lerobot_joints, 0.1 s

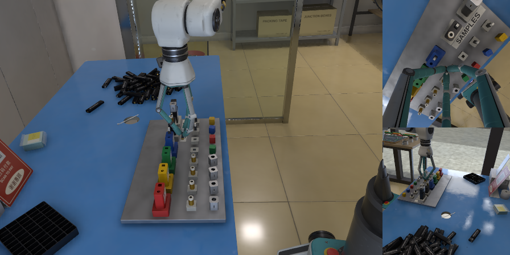R joints 100 39 -102 121 86 -80 -112, 525 -88 85, 0 0 -100, -97 -25 0, 5, tips 0 -8 199, 7 4 199, -8 5 199. Torso joints 247. Base. Camera 338 584 538, 20 -82 -54, -98 -20 -6
{"j1.pos": 100.3, "j2.pos": 38.8, "j3.pos": -102.2, "j4.pos": 121.3, "j5.pos": 86.2, "j6.pos": -80.2, "j7.pos": -111.6, "grip.pos": 3, "thumb_x.pos": 0.0, "thumb_y.pos": -8.0, "thumb_z.pos": 199.1, "index_x.pos": 7.4, "index_y.pos": 4.0, "index_z.pos": 199.4, "middle_x.pos": -8.4, "middle_y.pos": 5.2, "middle_z.pos": 199.0, "t1.pos": 247.0, "forward.pos": 0.0, "left.pos": 0.0, "turn_left.pos": 0.0}

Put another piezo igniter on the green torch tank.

{"j1.pos": 101.6, "j2.pos": 31.1, "j3.pos": -100.5, "j4.pos": 114.9, "j5.pos": 89.4, "j6.pos": -81.2, "j7.pos": -110.7, "grip.pos": 0, "thumb_x.pos": 0.0, "thumb_y.pos": -3.6, "thumb_z.pos": 197.2, "index_x.pos": 1.1, "index_y.pos": 0.5, "index_z.pos": 197.0, "middle_x.pos": -2.9, "middle_y.pos": 1.4, "middle_z.pos": 196.8, "t1.pos": 247.4, "forward.pos": 0.1, "left.pos": 0.0, "turn_left.pos": 0.0}
